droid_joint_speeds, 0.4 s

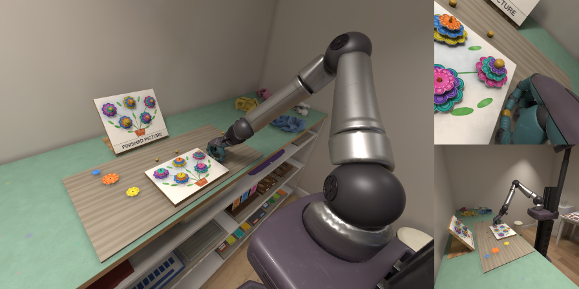R joints 41 57 41 109 -135 16 94, 561 -11 6, 0 0 -100, 97 23 0, 2, tips 18 33 106, 19 57 108, 7 43 73, -10 41 65, -21 39 59. Torso joints 742. Base. Camera -3 366 542, 69 -47 -56, -51 -86 9

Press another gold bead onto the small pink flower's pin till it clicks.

[0.00, 0.00, 0.00, 0.00, 0.00, 0.00, 0.00, 1.00, -0.001, 0.011, -0.003, 0.001, -0.011, -0.005, 0.000, 0.000, -0.006, 0.000, 0.000, -0.006, 0.003, 0.003, -0.006, 0.000, 0.000, 0.000, 0.000]
